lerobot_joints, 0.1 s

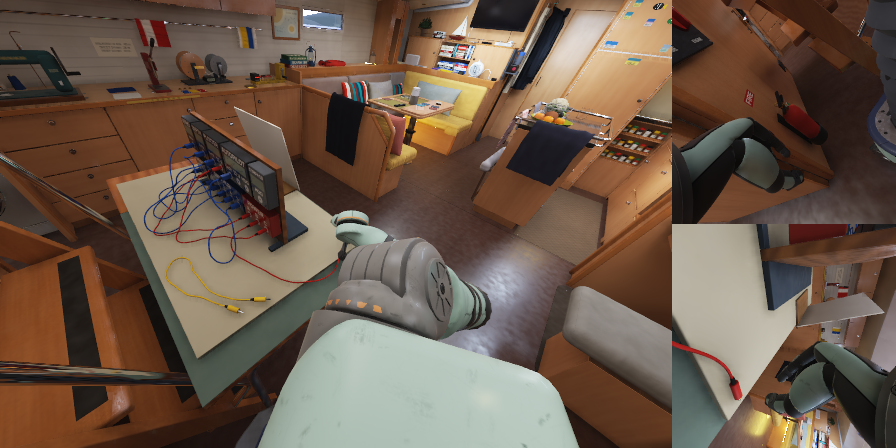R joints -38 30 38 129 30 -84 27, 149 -627 910, -31 -59 -74, 88 -48 1, 10, tips 13 23 104, 13 56 105, 6 36 63. L joints -27 31 -23 75 5 3 16, 130 338 538, 0 0 -100, -99 17 0, 13, tips 13 -21 105, 13 -57 105, 5 -37 62. Torso joints 279. Base. Head -72 40. Camera 60 -81 1415, 17 -73 -66, -95 -30 8
{"right_j1.pos": -38.0, "right_j2.pos": 30.2, "right_j3.pos": 38.1, "right_j4.pos": 129.5, "right_j5.pos": 29.6, "right_j6.pos": -83.8, "right_j7.pos": 26.7, "right_grip.pos": 13, "right_thumb_x.pos": 12.9, "right_thumb_y.pos": 23.0, "right_thumb_z.pos": 104.2, "right_index_x.pos": 12.7, "right_index_y.pos": 55.8, "right_index_z.pos": 105.5, "right_middle_x.pos": 5.7, "right_middle_y.pos": 36.1, "right_middle_z.pos": 62.5, "left_j1.pos": -27.1, "left_j2.pos": 30.8, "left_j3.pos": -23.4, "left_j4.pos": 74.8, "left_j5.pos": 5.5, "left_j6.pos": 3.0, "left_j7.pos": 16.5, "left_grip.pos": 16, "left_thumb_x.pos": 13.0, "left_thumb_y.pos": -21.5, "left_thumb_z.pos": 104.9, "left_index_x.pos": 12.7, "left_index_y.pos": -57.1, "left_index_z.pos": 105.4, "left_middle_x.pos": 4.8, "left_middle_y.pos": -36.7, "left_middle_z.pos": 62.3, "t1.pos": 279.2, "forward.pos": 0.0, "left.pos": 0.0, "turn_left.pos": 0.0, "pan.pos": -72.4, "tilt.pos": 40.3}

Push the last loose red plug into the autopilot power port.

{"right_j1.pos": -38.5, "right_j2.pos": 30.0, "right_j3.pos": 38.4, "right_j4.pos": 127.6, "right_j5.pos": 28.8, "right_j6.pos": -81.5, "right_j7.pos": 26.2, "right_grip.pos": 13, "right_thumb_x.pos": 12.9, "right_thumb_y.pos": 22.9, "right_thumb_z.pos": 104.2, "right_index_x.pos": 12.6, "right_index_y.pos": 55.8, "right_index_z.pos": 105.5, "right_middle_x.pos": 5.6, "right_middle_y.pos": 36.2, "right_middle_z.pos": 62.7, "left_j1.pos": -27.1, "left_j2.pos": 30.8, "left_j3.pos": -23.4, "left_j4.pos": 74.8, "left_j5.pos": 5.5, "left_j6.pos": 3.0, "left_j7.pos": 16.5, "left_grip.pos": 16, "left_thumb_x.pos": 12.6, "left_thumb_y.pos": -21.3, "left_thumb_z.pos": 104.9, "left_index_x.pos": 12.6, "left_index_y.pos": -56.8, "left_index_z.pos": 105.4, "left_middle_x.pos": 4.7, "left_middle_y.pos": -36.8, "left_middle_z.pos": 62.5, "t1.pos": 279.2, "forward.pos": 0.0, "left.pos": 0.0, "turn_left.pos": 0.0, "pan.pos": -72.4, "tilt.pos": 40.3}
